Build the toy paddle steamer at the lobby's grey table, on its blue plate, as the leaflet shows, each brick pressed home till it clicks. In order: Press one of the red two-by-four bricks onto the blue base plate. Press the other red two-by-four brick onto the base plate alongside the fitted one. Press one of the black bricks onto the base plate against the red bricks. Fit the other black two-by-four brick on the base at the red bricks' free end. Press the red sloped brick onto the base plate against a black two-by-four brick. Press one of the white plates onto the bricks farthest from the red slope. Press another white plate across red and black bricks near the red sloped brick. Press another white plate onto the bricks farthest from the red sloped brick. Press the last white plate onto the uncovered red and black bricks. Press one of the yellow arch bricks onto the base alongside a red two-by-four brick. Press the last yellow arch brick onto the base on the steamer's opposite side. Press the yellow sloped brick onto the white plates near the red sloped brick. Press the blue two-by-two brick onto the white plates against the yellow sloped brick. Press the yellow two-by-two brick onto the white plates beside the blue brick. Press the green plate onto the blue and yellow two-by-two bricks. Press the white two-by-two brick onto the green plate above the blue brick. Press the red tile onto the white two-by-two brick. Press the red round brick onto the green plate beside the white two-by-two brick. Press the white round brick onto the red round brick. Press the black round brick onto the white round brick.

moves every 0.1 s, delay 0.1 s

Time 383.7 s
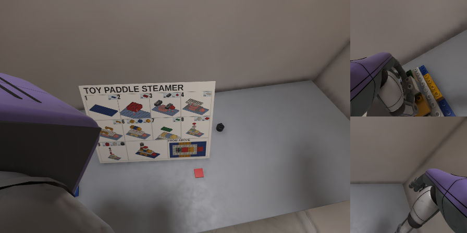C555 R593500300500600500550500587096t515488623i521606624m504606625r487607622e608499227 L384634276501600501596498529018t517476607i518431608m507455563r490457555e405568210 E530555

L500491500t499507500i499493499m500501504r500502504
L500483500t499504500i499493500m500502507r500503506
L500481500t500502500m500502508r500502508e494492499
L500484500m500500506
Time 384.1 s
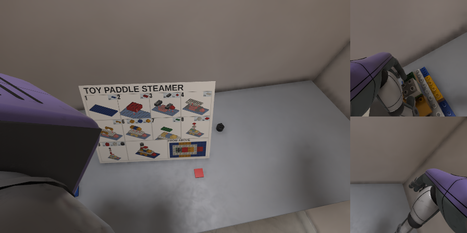C555 R593500300500600500550500587096t515488623i521606624m504606625r487607622e608499227 L384631276501600501596498529027t516483607i516425607m507456566r490459559e405567209 E530555

L500491500m500500505r500500504
L500497500
Lr500500502
hold
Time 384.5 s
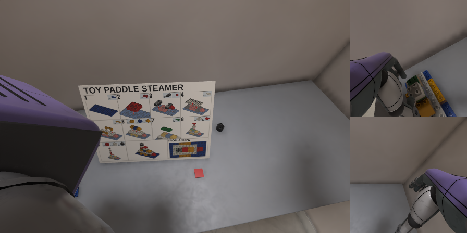C555 R593499300500600500550500587096t515488623i521606624m504606625r487607622e608499227 L384626276501600501596498529028t516483607i516423608m507457573r490459565e403564208 E530555

hold
B501498501
B502495503
B503491505
B505487507
